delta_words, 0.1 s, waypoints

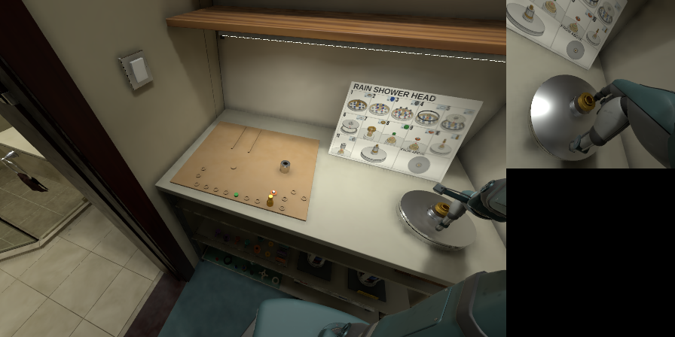R 562 507 299, 0 100 0, 79 0 61, 60, tips 15 -3 124, 14 101 124, 6 43 74. Base. Camera 581, 0 72 70, 100 0 0

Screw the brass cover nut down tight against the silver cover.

R left 16 near 18 cw 1 close 4t500500500i502491502m500500500 B500500500
